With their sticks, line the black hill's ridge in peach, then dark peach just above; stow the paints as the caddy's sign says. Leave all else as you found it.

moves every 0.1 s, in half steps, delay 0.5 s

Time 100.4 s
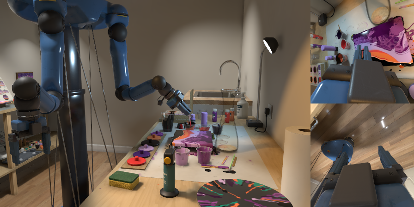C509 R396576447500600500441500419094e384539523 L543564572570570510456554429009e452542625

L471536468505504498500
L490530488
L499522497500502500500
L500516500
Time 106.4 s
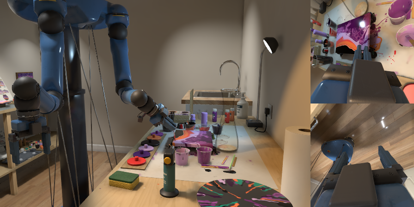C509 R396576447500600500441500419094e384539523 L522574536569566531475560424009e457533594

hold
L499500496497500501500
L499500496
L498500495497500501500
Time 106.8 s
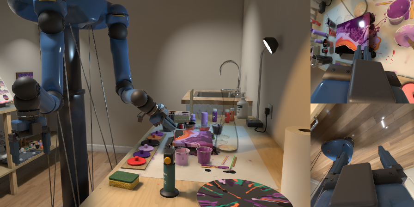C509 R396576447500600500441500419094e384539523 L522574535568567530475560424009e457533594

L498500495497500501500
hold
L499500497497498501500
hold
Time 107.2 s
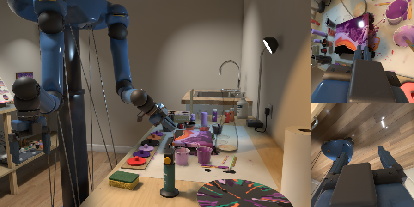C509 R396576447500600500441500419094e384539523 L521574535568567529475559423009e457532594

L501502498497500501500
hold
hold
L501500498
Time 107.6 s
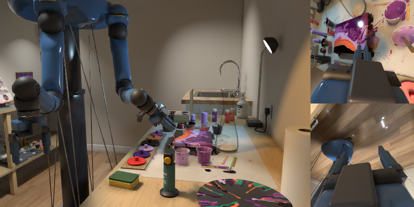C509 R396576447500600500441500419094e384539523 L521574534568567529476558422009e457532593

L499500497497500501500
L499500496
L499500496497498501500
L499500496496498501500
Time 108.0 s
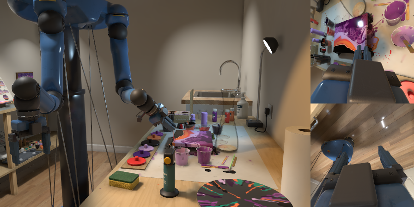C509 R396576447500600500441500419094e384539523 L521574534568568529476558422009e457532593

L499500496
L499500496
L500500494496498501500
hold
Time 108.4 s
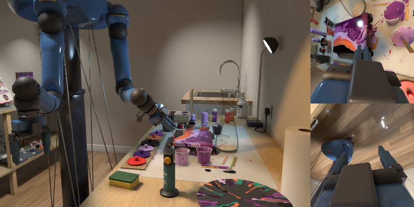C509 R396576447500600500441500419094e384539523 L521574533567568529476557422009e457532592

L501500496
L501500496497498501500
L500500494
L499500496497498501500
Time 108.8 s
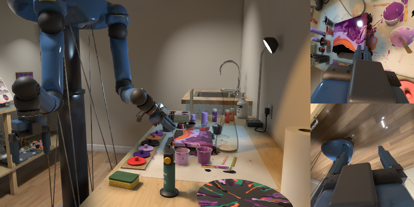C509 R396576447500600500441500419094e384539523 L521574532567568529476557421009e457531592

L499500497
L501500498497500501500
L499500496496500501500
L499500496
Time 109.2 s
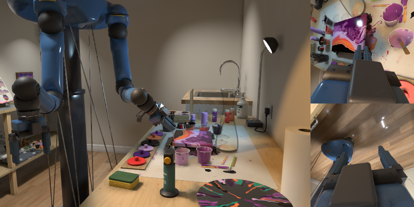C509 R396576447500600500441500419094e384539523 L521573531567569529478555420009e458531591

L499500496497498501500
L501500496
L499500496497500501500
L499500496
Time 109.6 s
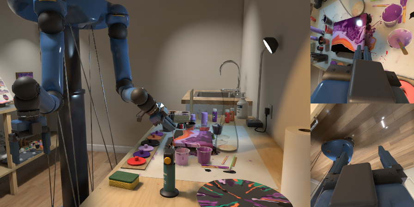C509 R396576447500600500441500419094e384539523 L521573531566569529478555419009e458530590

L499500496496500501500
L499500496
L499500496
L499498496497500501500
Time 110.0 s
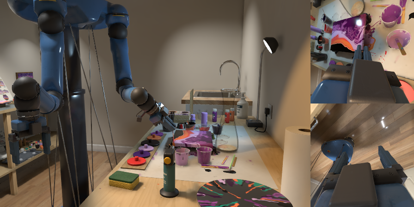C509 R396576447500600500441500419094e384539523 L521573530566570529479554419009e458530589

L500496494
L506488494
L511482493
L508488496
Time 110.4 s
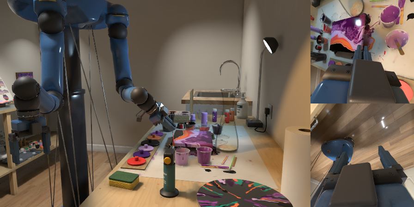C509 R396576447500600500441500419094e384539523 L521573529566570528479553418009e458530589

hold
hold
hold
L502480513
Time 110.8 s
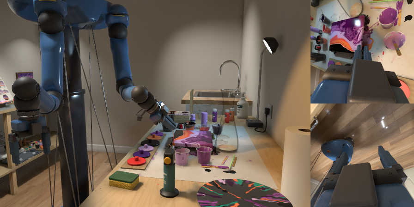C509 R396576447500600500441500419094e384539523 L521571528565571527478552417009e459529588

L506460532497500501500
L510456561494498504500
L514460586494498506500
L515466601494498506500
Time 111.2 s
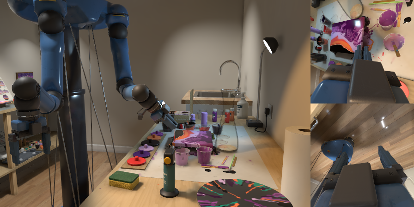C509 R396576447500600500441500419094e384539523 L522571528565571527478552417009e459529588

L517472606494498506500
L518476604494498506500
L516478603492498505500
L515480605492498505500
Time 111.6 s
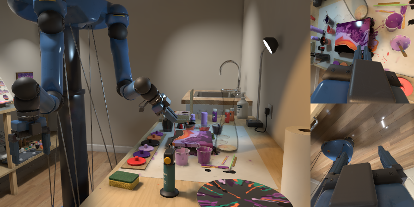C509 R396576447500600500441500419094e384539523 L523563537563573525477549416009e459532594

L515480605492498505500
L516482603492498505500
L515482605494498506500
L515482605494498506500
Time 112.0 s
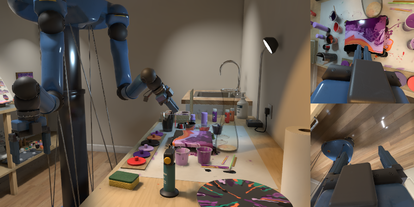C509 R396576447500600500441500419094e384539523 L527557560559578521475542413009e456539611

L515484605492498504500
L513486605490498503500
L511486604492498504500
L511488606492498504500
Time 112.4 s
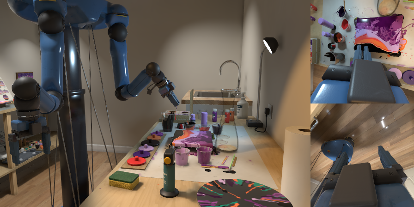C509 R396576447500600500441500419094e384539523 L531552586555582515474534409009e450542627

L511490606490498503500
L507492605491496501500
L506496602494496500500
L504500601492498499500
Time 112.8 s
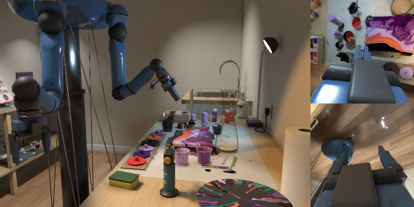C509 R396576447500600500441500419094e384539523 L533549609552585510474526407009e443542634

L501502603492498499500
L499506604492496497500
L498508606492496497500
L497510607493498495500
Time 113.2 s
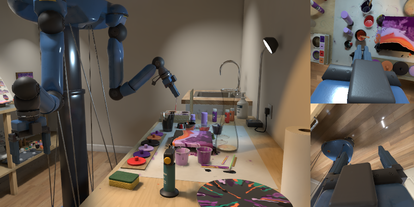C509 R396576447500600500441500419094e384539523 L535547629551586505475520405009e440542634

L495512609491498495500
L493516608491498497500
L496518607492498497500
L496518607493498495500
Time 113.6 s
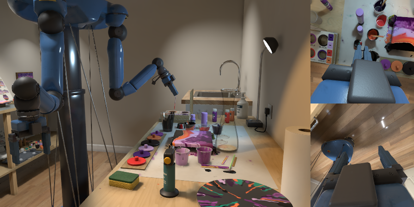C509 R396576447500600500441500419094e384539523 L535548654552585499477513404009e441542632

L494520604491500495500
L495528602491500497500
L495534596492500497500
L495538573495500496500
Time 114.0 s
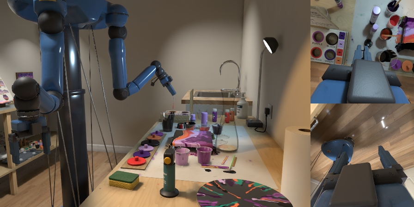C509 R396576447500600500441500419094e384539523 L534551675555583494478508403009e446542634

L496536545
L500522519
L499508504
hold
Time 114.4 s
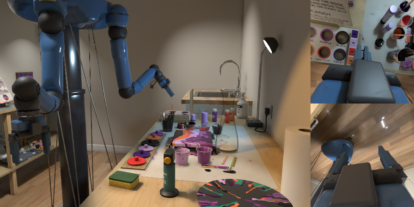C509 R396576447500600500441500419094e384539523 L533556698558581488478501403009e454541645

hold
L497510501
L497520503
L501520503
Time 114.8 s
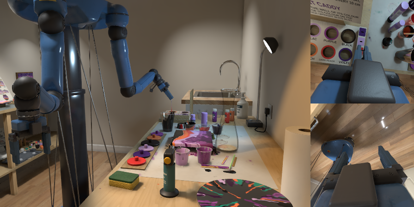C509 R396576447500600500441500419094e384539523 L532563706559580487478500403009e456540650

L506516500
L504512499
L500508500
hold
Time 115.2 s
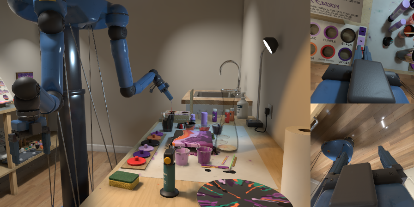C509 R396576447500600500441500419094e384539523 L532564706559580487478500403009e455540650

hold
hold
hold
L500512500
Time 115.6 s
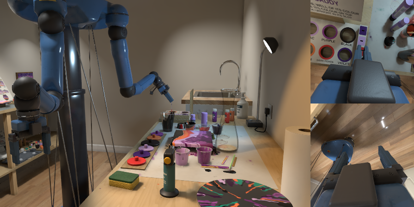C509 R396576447500600500441500419094e384539523 L532568707559580487478500403009e455540649

L500524500
L498528499
L498526499500500500515
L500516500
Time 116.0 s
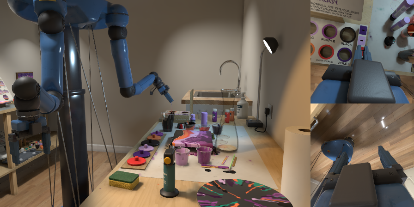C509 R396576447500600500441500419094e384539523 L532568707559580487478500403009e455540649

L500506500
hold
hold
hold
